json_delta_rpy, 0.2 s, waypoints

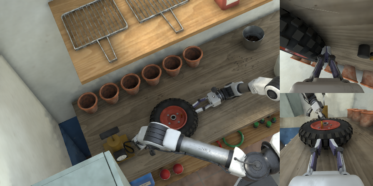R 582 218 50, 1 99 -10, 100 -1 0, 30. L 574 498 39, 48 -38 -79, 25 92 -29, 0. Camera -211 632 1750, 52 -9 -85, -40 -91 -15

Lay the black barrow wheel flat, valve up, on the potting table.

{"right": {"position": {"x": -4.1, "y": 10.1, "z": -0.4}, "rotation": {"roll": -0.3, "pitch": -0.2, "yaw": 0.4}, "grip": 0.29}, "left": {"position": {"x": 0.2, "y": -6.5, "z": -1.1}, "rotation": {"roll": -1.1, "pitch": 0.0, "yaw": -0.4}}}
